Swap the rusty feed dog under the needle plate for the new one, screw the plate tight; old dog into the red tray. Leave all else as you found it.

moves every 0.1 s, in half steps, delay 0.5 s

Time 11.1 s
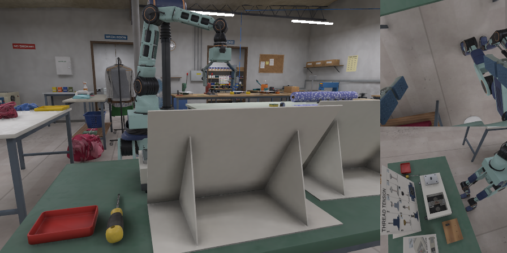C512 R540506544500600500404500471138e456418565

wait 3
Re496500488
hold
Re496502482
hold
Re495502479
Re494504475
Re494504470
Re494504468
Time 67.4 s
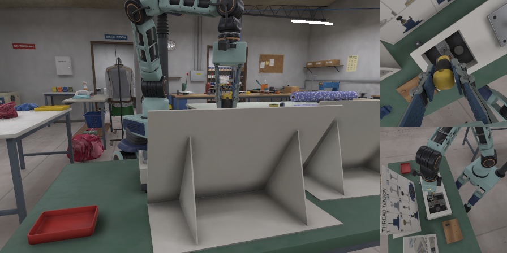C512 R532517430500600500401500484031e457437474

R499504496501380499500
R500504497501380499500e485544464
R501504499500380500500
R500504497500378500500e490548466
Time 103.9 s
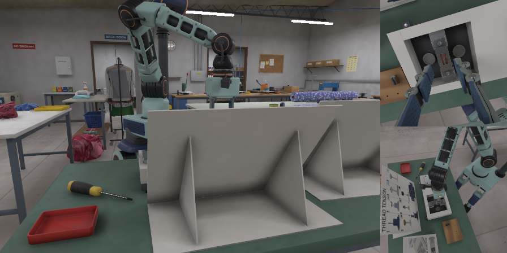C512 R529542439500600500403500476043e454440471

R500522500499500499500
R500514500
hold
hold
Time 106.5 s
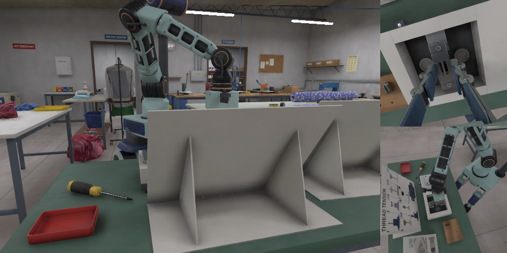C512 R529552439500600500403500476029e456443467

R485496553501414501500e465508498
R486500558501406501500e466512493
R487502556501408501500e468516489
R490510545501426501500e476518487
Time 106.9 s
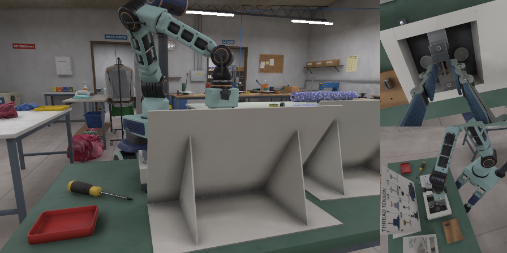C512 R529549441500600500406500465029e453442469

R494520531503450500500
R497522517503472500500
R498522504
R500516500
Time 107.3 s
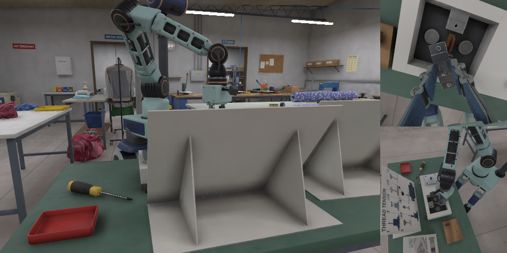C512 R527548451500600499438500421029e447443469

R500510500
hold
hold
hold
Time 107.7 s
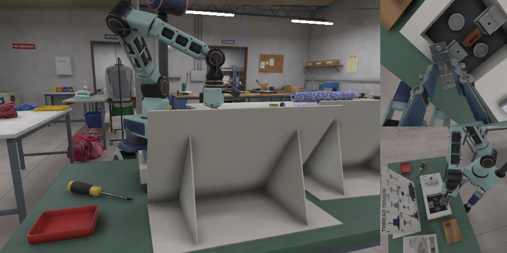C512 R525551458500600500475500403029e444446466

R500500500500500500514
hold
hold
hold
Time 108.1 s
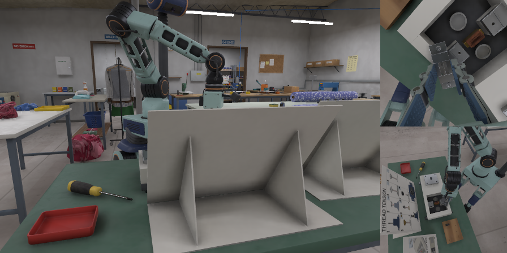C512 R525553458500600500475500403029e445447465

hold
hold
R500490500
R500478497500504500485
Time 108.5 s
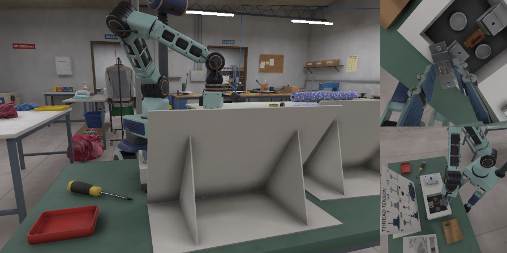C512 R525553458500600500475500403043e445447465

R503470486500520500500
R506468475500542500500e507482516
R511478456500570500500e518482513
R514492445500590500500e531484509
R516498441500598500500e538486505
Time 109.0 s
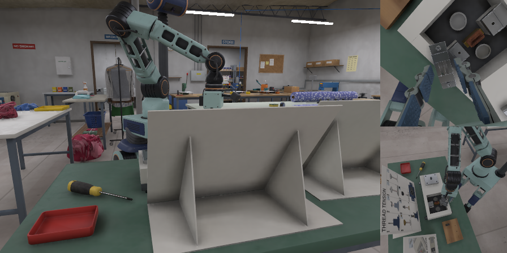C512 R525553458500600500475501403043e445447465

R514500442499596501500e537490504
R510500455497574500500
R508500470499548499500
R503498486499522499500
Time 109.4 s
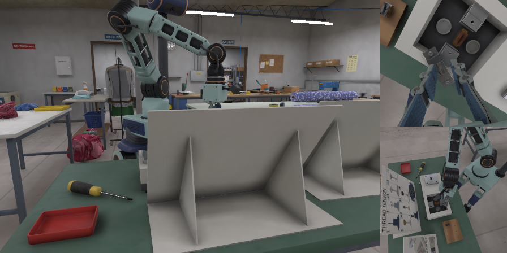C512 R526547452500600500447500415028e446443468

hold
hold
R500500500500500500500
hold
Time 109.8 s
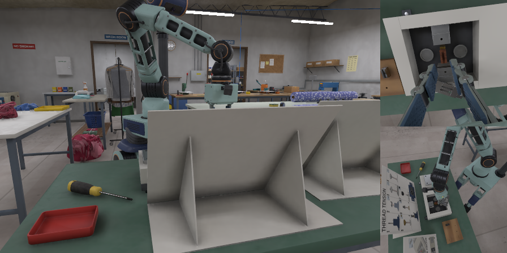C512 R529547441500600500406500466028e454441469

R500502500
R500510500
R500520500
R500530500
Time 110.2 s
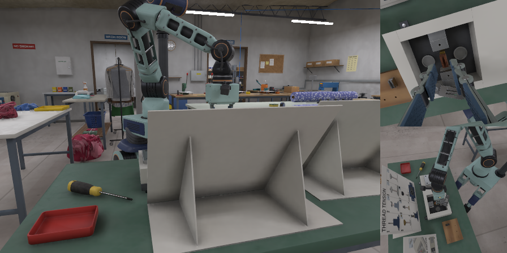C512 R530546439501600500403500476028e455441469

R499536501
R500536500
R500528500e503514486
R500520500e500512489
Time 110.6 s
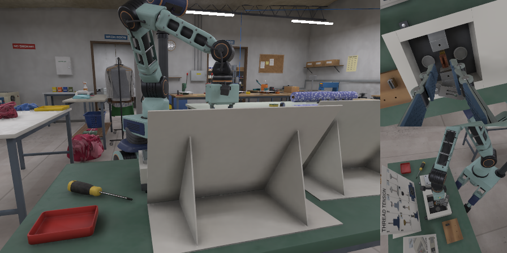C512 R530548439500600500403500476028e455442468

R500512500
hold
hold
R500500500500500500472
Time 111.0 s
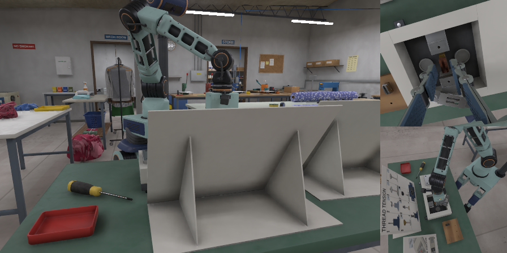C512 R529555439500600500403500476028e456444466

hold
hold
hold
hold
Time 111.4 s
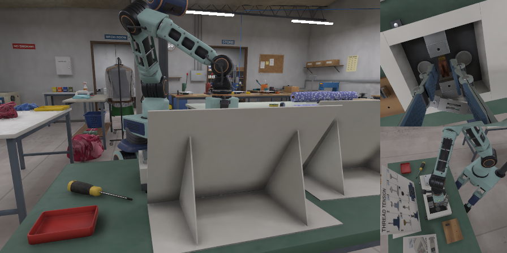C512 R529557439500600500403500476028e456445465

hold
hold
hold
R501496501
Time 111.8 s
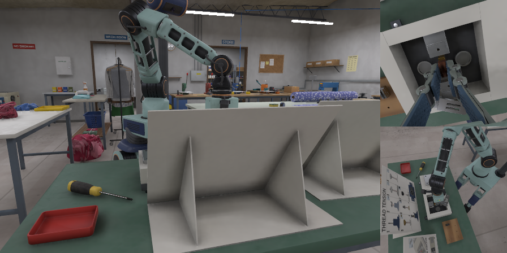C512 R529557439500600500403500476014e456445465

R501490501
R500476500
R499462499500500500500
R488454490
R474450478e474486516
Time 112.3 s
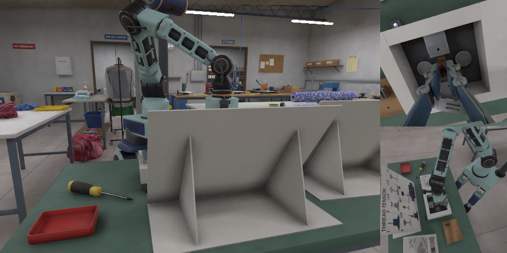C512 R529557439500600500403500476013e456445465

R449456458e457494513
R422468439e449500510
R406478424e443506507
R402482420e446512501
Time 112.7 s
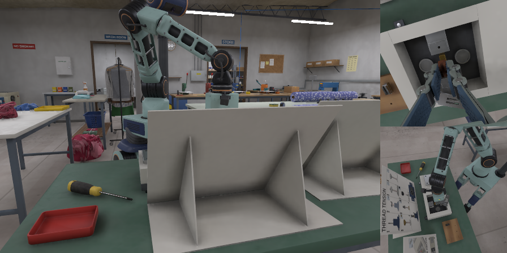C512 R529553439500600500403500476013e456443467

R399486417e450516500
R400492418e456520495
R399498420e459526492
R399506420e462530486
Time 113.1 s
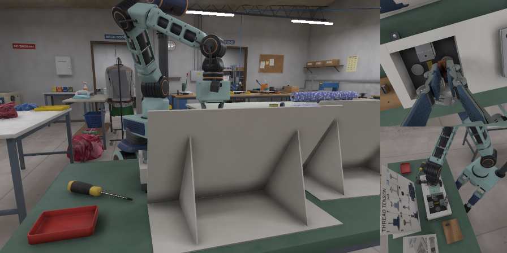C512 R516543428501600500403501476013e444442471

R397514418e466536482
R397518418e469540479
R397520421e472546477
R399520420e479548473
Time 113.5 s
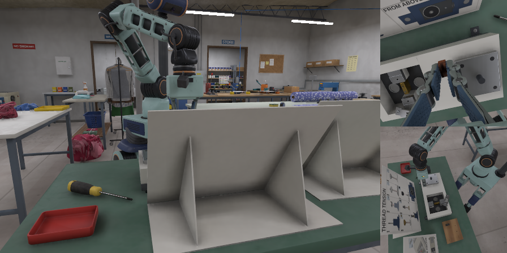C512 R495540410501600501403501476013e433446470

R402520420e487552469
R402516420e494556467
R404512423e502558465
R408510427e512560461
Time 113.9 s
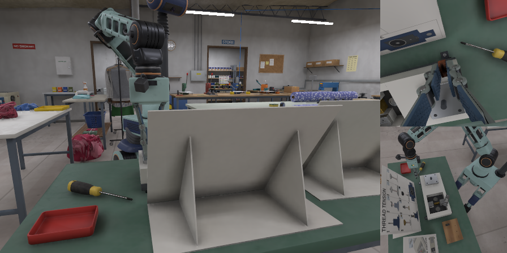C512 R475543395501600501403501476013e428453466

R435508446
R458504465
R481500483
hold
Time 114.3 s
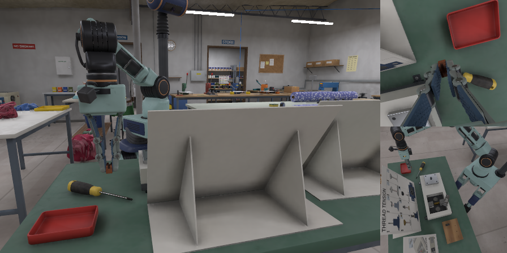C512 R453547378501600501403501476013e424465460

hold
R501498499
hold
hold
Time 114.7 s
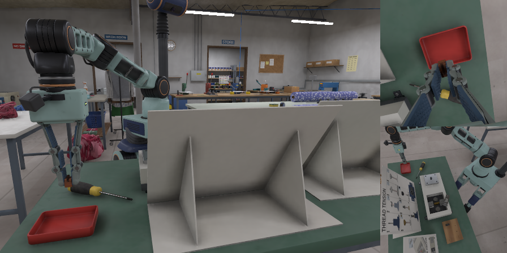C512 R438549366501600500403501476013e427476453

R500512500
R500528500
R499552499
R499568499
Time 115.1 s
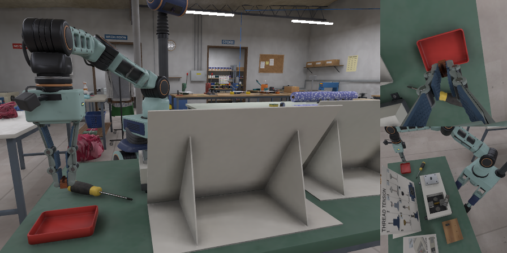C512 R437548365500600500403500476013e428476452

R499570499
R499560499e490530493
R500546500
R500534500
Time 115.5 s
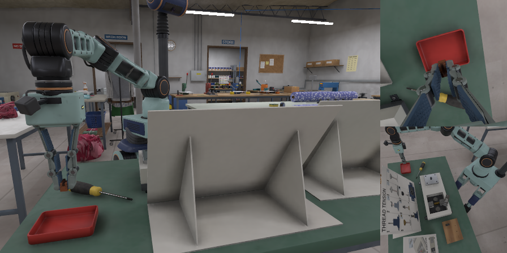C512 R437552365500600500403500476013e427479452

R500520500
R500512500
R500506500501500501500
R500502500
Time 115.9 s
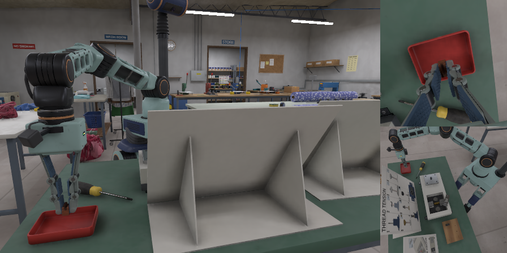C512 R437565364500600500403500476013e426483451

hold
hold
R500502500500500500514
R500502500500500500513
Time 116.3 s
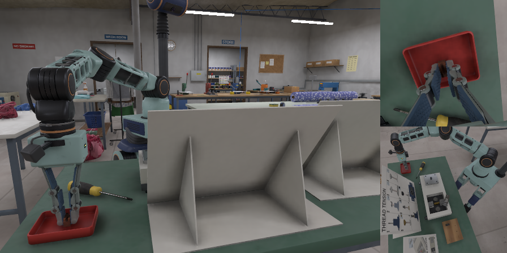C512 R437571364500600500403500476013e425486450

hold
hold
R500498500
hold
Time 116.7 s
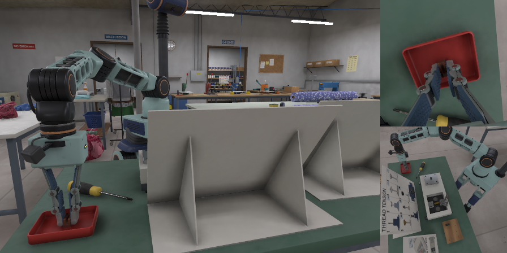C512 R437571364500600500403500476013e426486450

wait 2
R500490500
R501476501500500500504
R506454506
R515440513
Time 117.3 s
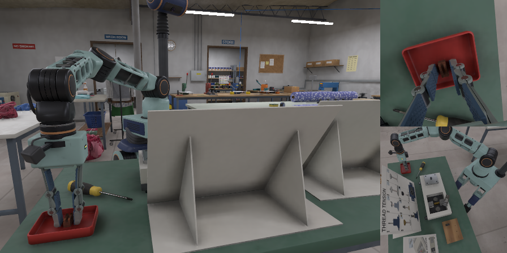C512 R437571364500600500403500476026e426486450

R538428528
R558428544e492434530
R575430556e495432535
R588436563500500500500e503430535
R596444566e513434534
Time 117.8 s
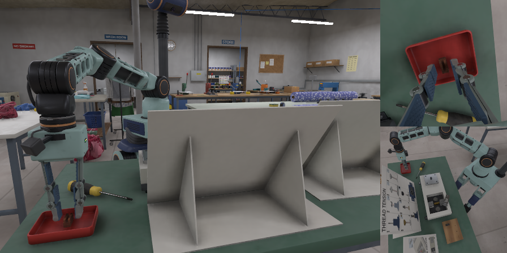C512 R437566365500600500403500476030e426483451

R600452568e519442529
R602460569e523448525
R606464571e528452523
R606472571e532460519
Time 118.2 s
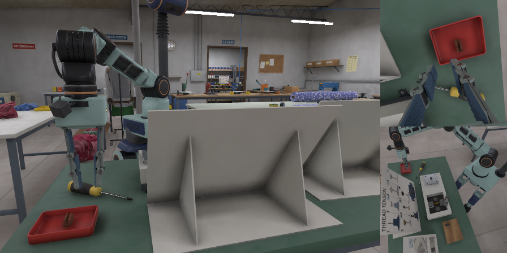C512 R448551373500600499403499476030e425469457

R604478572e535464516
R604482572e536468515
R606486573e541472511
R604492572e542478507
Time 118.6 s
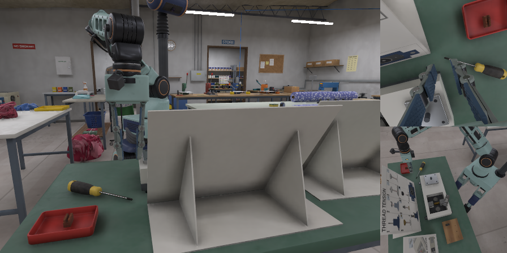C512 R472539390499600499403499476030e430452466

R603498573e545482504
R603504573e548486501
R604508575e552490500
R604512575e555494497
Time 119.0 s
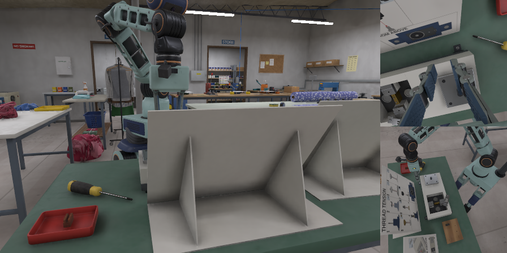C512 R492534404499600499403499476030e436446469

R604516578e560500493
R601522578e564504492
R599528575e565508490
R597532573500500497500e568514490
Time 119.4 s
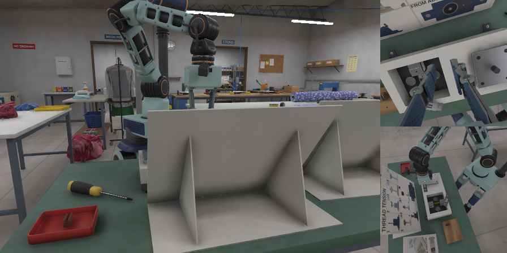C512 R515534420499600499403499476030e447442470

R594534573e572518492
R592538573e577522493
R586536567e574524496
R565528551
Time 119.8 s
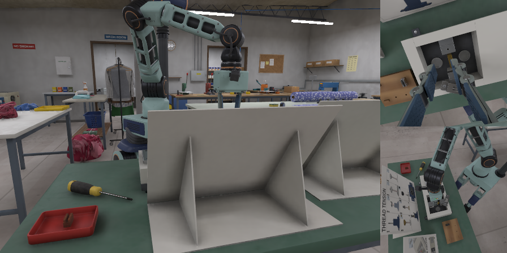C512 R540538439499600500403499476030e464442468

R540518534
R518508516
hold
hold
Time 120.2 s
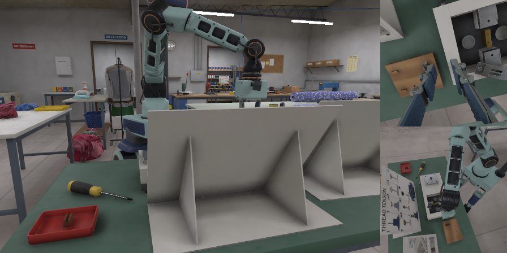C512 R558545453499600500403499476030e477445467

R499500499
hold
hold
R500510500
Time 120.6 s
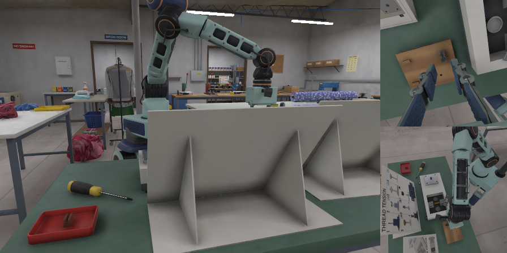C512 R568549461499600500403499476030e486448467

R500524500
R500544497
R500556497
R500556497e512528480
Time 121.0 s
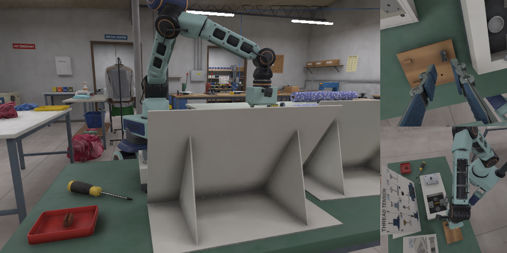C512 R568549461500600500403500476030e486448467

R501546499
R500536500
R500528500
R499520499
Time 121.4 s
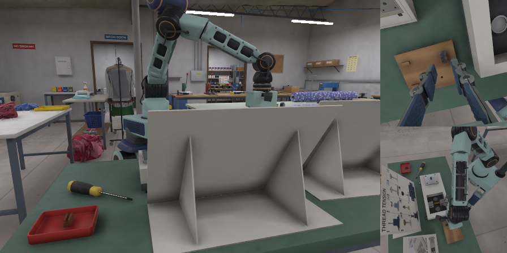C512 R568555460500600500403500476030e487450466

R500512500
hold
hold
R500500500500500500470
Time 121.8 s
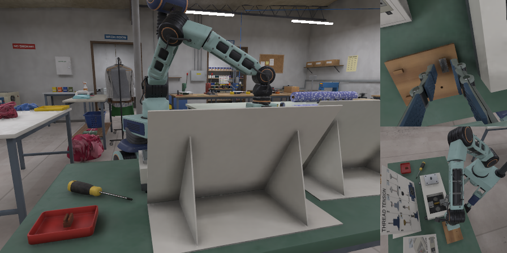C512 R568565460500600500403500476030e490455463

hold
hold
hold
hold
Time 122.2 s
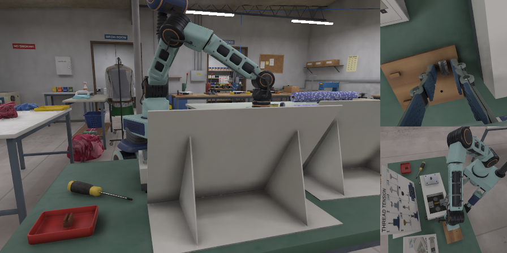C512 R568568460500600500403500476030e491456462

hold
hold
hold
R500492500
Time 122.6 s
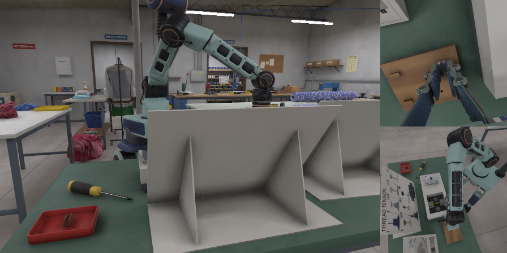C512 R568568460500600500403500476014e491456462

R501480499
R503458497
R503440494501500501500
R495420486501500504500e481478509
R481410474503502506500e470476509
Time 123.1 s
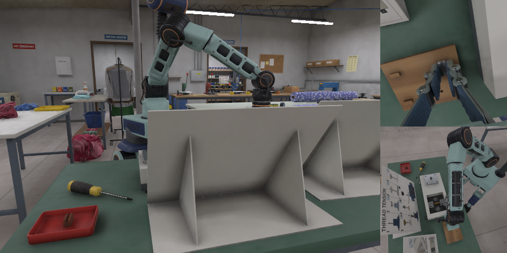C512 R568568460500600500403500476013e491456462

R450422462e449468510
R418444454e426462512
R392468451500500500500e408462513
R384490453499500499500e405470513
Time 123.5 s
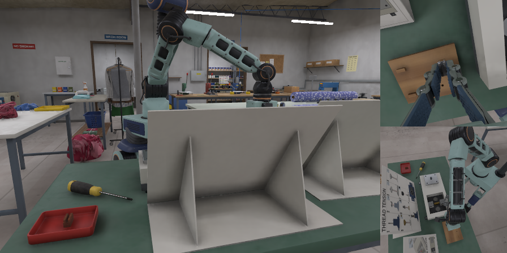C512 R569560460500600500403500476013e489453464

R389504453e411478513
R405510458500498500500e428488511
R434524469501498499500
R461536482
